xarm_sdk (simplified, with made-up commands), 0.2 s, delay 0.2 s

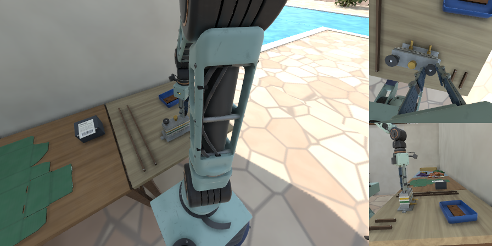R 388 -160 145, 1 0 -100, 49 -87 0, 33. Camera -15 94 624, 54 -34 -77, -54 -84 0
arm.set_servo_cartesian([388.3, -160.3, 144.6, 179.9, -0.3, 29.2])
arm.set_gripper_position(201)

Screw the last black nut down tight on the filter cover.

arm.set_servo_cartesian([387.4, -159.9, 144.6, 180.6, 0.0, -25.8])
arm.set_gripper_position(149)
